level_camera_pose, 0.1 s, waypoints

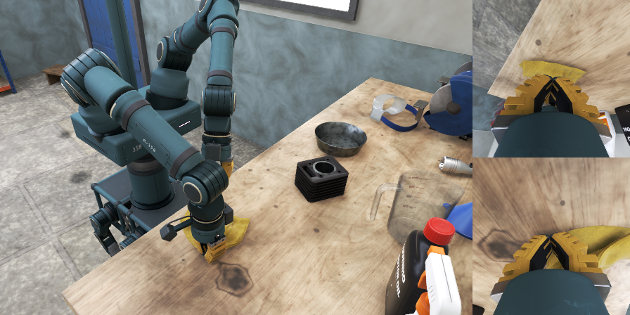R -56 605 494, 0 100 0, -61 0 79, 0. L -49 530 639, -5 93 -36, 99 1 -13, 0. Camera 1517, 0 58 82, 100 -1 0
R486651373500600500439500579000 L488633410495593464599501487000

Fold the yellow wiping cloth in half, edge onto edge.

R486652373500600500440500580000 L485643402494593463599500485000
